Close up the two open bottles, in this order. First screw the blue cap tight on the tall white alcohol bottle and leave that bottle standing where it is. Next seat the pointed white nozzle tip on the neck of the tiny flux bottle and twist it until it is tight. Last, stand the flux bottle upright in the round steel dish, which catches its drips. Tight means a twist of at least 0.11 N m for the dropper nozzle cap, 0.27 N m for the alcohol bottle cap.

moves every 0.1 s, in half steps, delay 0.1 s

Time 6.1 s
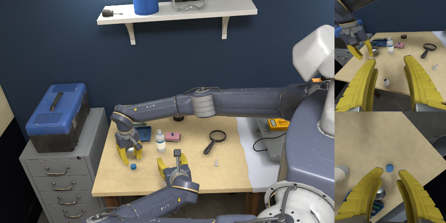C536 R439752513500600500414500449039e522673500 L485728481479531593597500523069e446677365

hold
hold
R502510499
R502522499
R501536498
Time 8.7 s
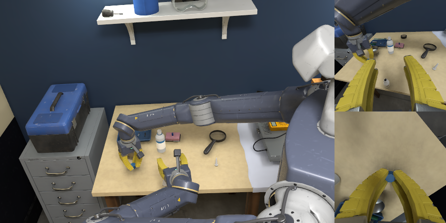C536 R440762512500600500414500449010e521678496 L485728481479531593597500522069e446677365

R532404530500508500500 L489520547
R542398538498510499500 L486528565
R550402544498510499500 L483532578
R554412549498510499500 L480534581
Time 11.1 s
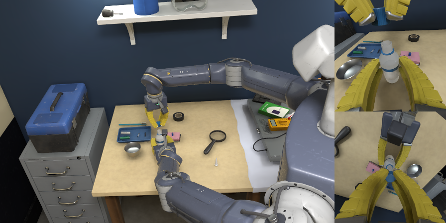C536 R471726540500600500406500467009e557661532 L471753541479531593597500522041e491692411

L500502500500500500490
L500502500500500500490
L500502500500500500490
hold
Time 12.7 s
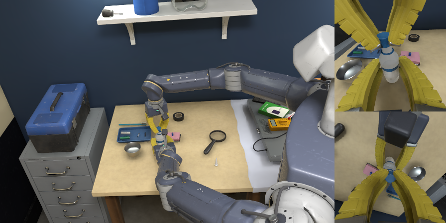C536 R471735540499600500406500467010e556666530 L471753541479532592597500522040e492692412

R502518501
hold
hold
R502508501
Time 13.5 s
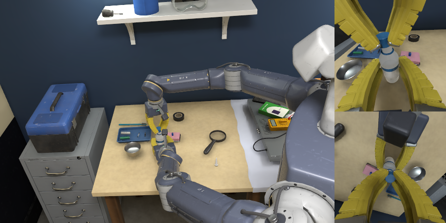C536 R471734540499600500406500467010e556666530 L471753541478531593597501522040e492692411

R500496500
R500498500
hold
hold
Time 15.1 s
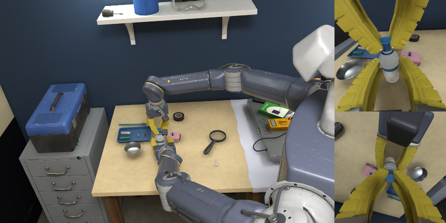C536 R471737541499600500405499468010e557667530 L471753541479531593597501522040e492692411

R501504502500578500500
R500504500500594500500
R500504500500604500500
R500504500500606500500e499528490
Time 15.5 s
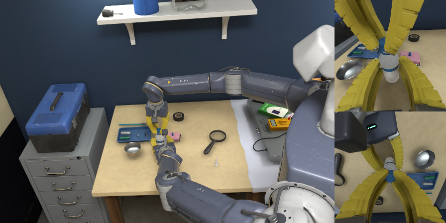C536 R471737541500600501404500527010e557670529 L471753541479531593597501522040e492692411

R500504500498604501500e499530488
R500504500498604501500e500518492
R501504502500604500500e499508496
R501504502500604500500e499502498
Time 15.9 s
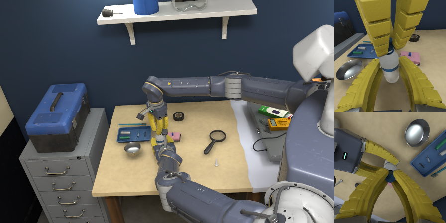C536 R471737541500600500448500586010e556674527 L471753541479531593597501522040e492692411

R500504500498606501500e499502498
R500504500498606501500e500500500
R500504500500604500500e500500500
R500504500500604500500e499504498
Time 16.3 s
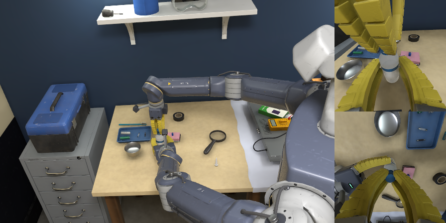C536 R471737541500600500522500598010e556675527 L471753541479531593597501522040e492692411

R500504500498606501500e499504498
R501504502498604501500e499504498
R501504502500604500500e500500500
R500504500500604500500e501506498
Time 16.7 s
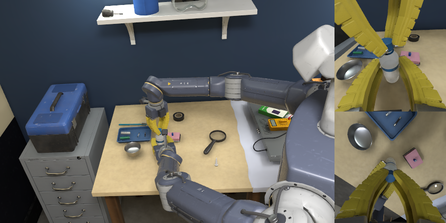C536 R471737541500600500583500556010e556675527 L471753541479531593597501522040e492692411

R500504500500606500500e502504499
R500504500500606500500e502504499
R500504500500604500500e502502499
R500504500500604500500e502502501
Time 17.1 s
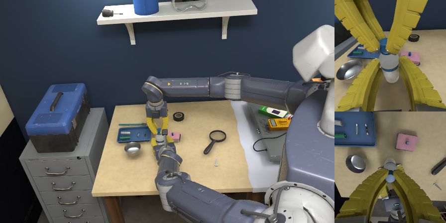C536 R471737541500600500599500484009e556675527 L471753541479531593597501522040e492692411

R500504500500604500500e502504499
R501504502500604500500e502504499
R501504502500604500500e501506498
R501504502500600500500e502498501
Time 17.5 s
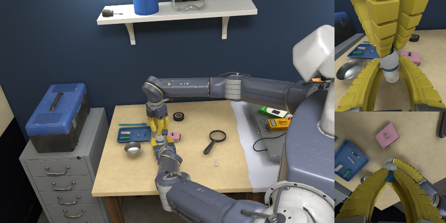C536 R471737541500600500561500421009e556675527 L471753541479531593598501522040e492692411

R500504500500582500500e502488506
R501504502500556500500e500484508
R501504502500532500500e501490504
hold
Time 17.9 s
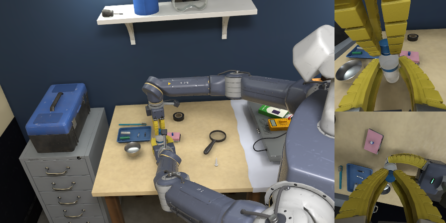C536 R471737540500600500518500402009e556673527 L471753541481532593598501520041e491692411

hold
hold
R500500500500500500500
hold
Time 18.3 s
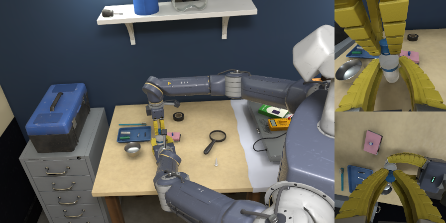C536 R471737540500600500516500401009e556673528 L471753541481532593598500520040e491691411

hold
hold
R500500500500500500500
hold
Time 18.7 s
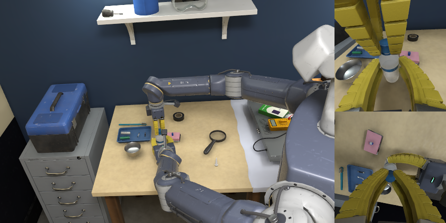C536 R471737540500600500517500402009e557673528 L471753541480532593598500521040e491692411

hold
hold
R500500500500504500526 L500500500502496499526
hold
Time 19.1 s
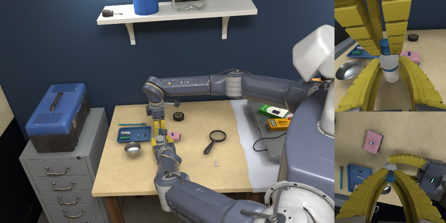C536 R471737540500600500518500402009e557673528 L471753541480532593598500521040e491692411

hold
L499502502
hold
hold
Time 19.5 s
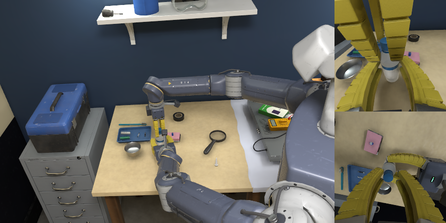C536 R471737540500600500517500401035e557673528 L471753541479531593597500523053e491692411

hold
hold
R500498500 L501498498
R499486502500508500500 L503494489
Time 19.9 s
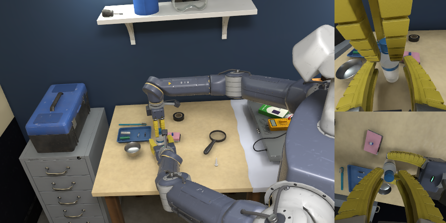C536 R471737540500600500517500401035e557673528 L471753541478531593597500523067e492692411

R499472504 L505488474
R502460501500496500500 L509480454
R506454498499484498491 L514472435500502500479
R517462495499460498500 L519468422502502501500
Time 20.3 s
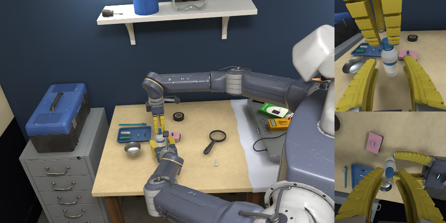C536 R472731540499600500517500401035e557670529 L473750534478531592597500523067e482690406

R528478490500432500500 L522466410505504503500
R535496486500414500500 L526464403509504502500
R537504483499406498500 L524464395513506502500
R539508482499400498500 L517470387518506503500e447522390
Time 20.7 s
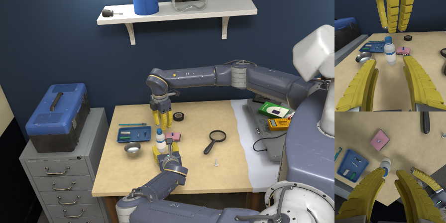C536 R477727538500600501563500422027e563665533 L477743514479528594598500522067e464687389

R542510481498396501500 L509476381520506503500
R543512483498398501500 L500488379518506503500
R541510484500400500500 L490496380518506503500
R539508482499398498500 L487502383518506503500e481524378
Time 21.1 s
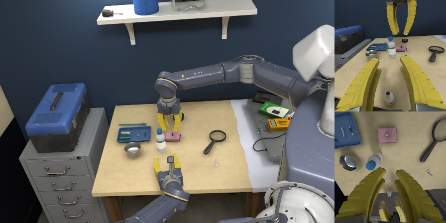C536 R486729534500600500599500485027e571662537 L478739489482517597598500518047e454692365

R541510482499394498500 L486502381517506501500e486516381
R541510482499396498500 L487502383518506503500e491512382
R541508482500398500500 L487504383516506504500e498510386
R541508482498398501500 L490504409513506502500e501504410
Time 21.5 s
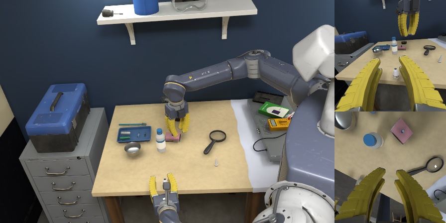C536 R495731530500600501582499558027e578658540 L475739464485506599599500515046e450695340

R543512483498394499500 L493502440509504502500e502502441
R543510483499392498500 L496502472506502500500e502500472
R542510481500392500500 L499502488
R542510481500394500500
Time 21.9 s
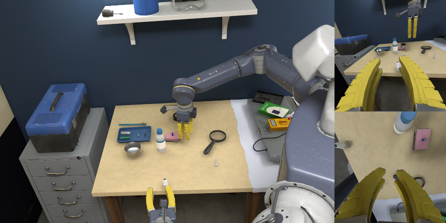C536 R504733526500600501517499598027e585654542 L473740453487500599599500513046e450696327

R539510484500400500500
R541510482499398498500
R542510481499394498500
R541508484499396498500
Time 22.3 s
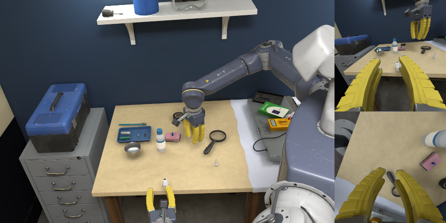C536 R511735523500600501453499588027e591650543 L473740453487500599599500513046e450696327

R539510484500400500500
R539510482500398500500
R542510481499394498500
R541508482499396498500
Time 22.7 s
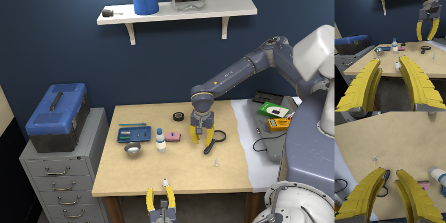C536 R521738518499600501402499522027e596647544 L473740453487500599599500513046e450696327

R539510482500402500500
R537514485500406500500
R535520486499412498500
R526532488499434498500
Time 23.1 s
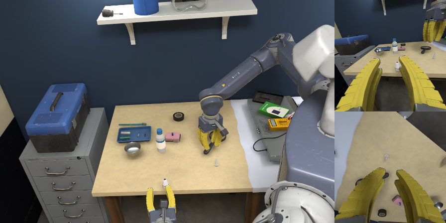C536 R529740515499600500412500453027e601644545 L473740453487500599599500513046e450696327

R514544492500462500500e491508498
R508544498500484500500
R502532499500494500500
R500518500
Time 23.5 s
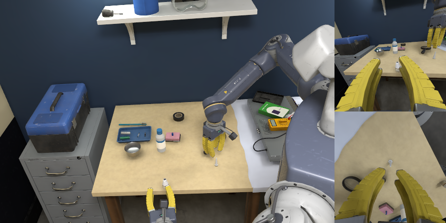C536 R532749513500600500427500432027e600646544 L473740453487500599599500513046e450696327

R500508500
R500502500
hold
hold
R500512500
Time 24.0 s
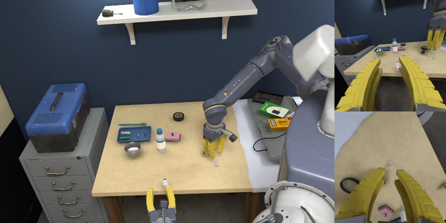C536 R532750513500600500427500432027e599647544 L473740453487500599599500513046e450696327

R502526499
R502542499
R499550498
R499550498
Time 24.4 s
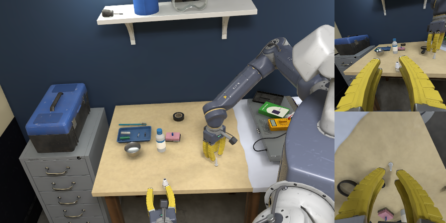C536 R532755513500600500427500432027e598650544 L473740453487500599599500513046e450696327

R500542500
R500528500
R500516500
hold
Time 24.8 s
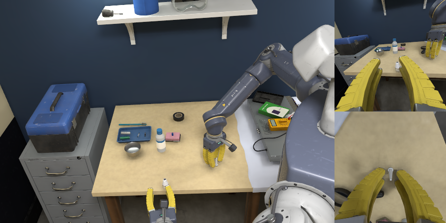C536 R532764513500600500427500432027e595655543 L473740453487500599599500513046e450696327

hold
R500500500500500500473
hold
hold
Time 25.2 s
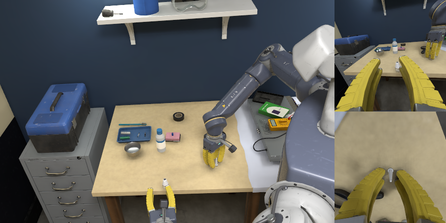C536 R532765513500600500427500432027e595655543 L473740453487500599599500513046e450696327

hold
hold
hold
hold
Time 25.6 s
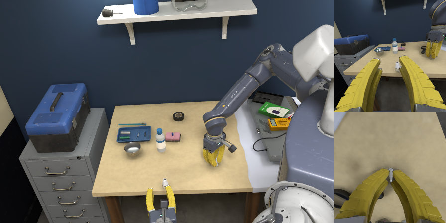C536 R532765513500600500427500432005e595655543 L473740453487500599599500513046e450696327

hold
hold
R500490500
R498474499
